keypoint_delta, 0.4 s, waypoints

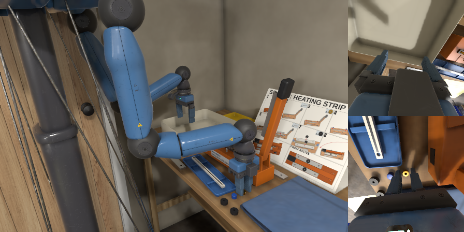R 199 548 720, 0 100 0, 88 0 48, 26. L 25 434 1171, 0 100 0, 53 0 -85, 94. Base. Camera 1347, -3 34 94, 100 8 0

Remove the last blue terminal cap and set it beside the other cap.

R489415557508499477516498482 B500500500
